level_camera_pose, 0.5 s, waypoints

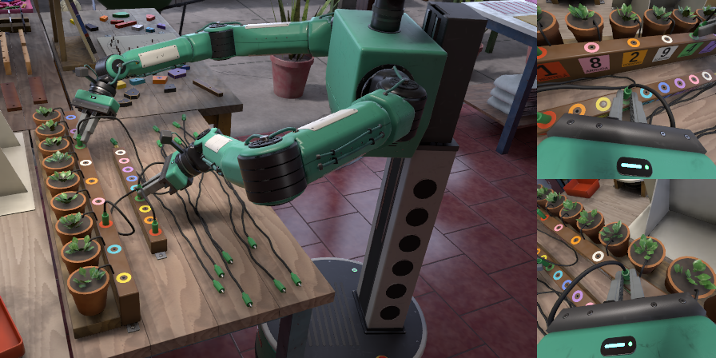R -436 700 1241, -26 65 -71, -94 -1 34, 12. L -240 739 1074, -78 62 0, 1 0 100, 13. Camera 803, 4 54 84, 100 -8 0
R391675560474565429406499534012 L440685518422562500501500600013

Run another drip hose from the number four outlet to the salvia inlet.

R391678560475567430406500534000 L440687519422563501501500600000
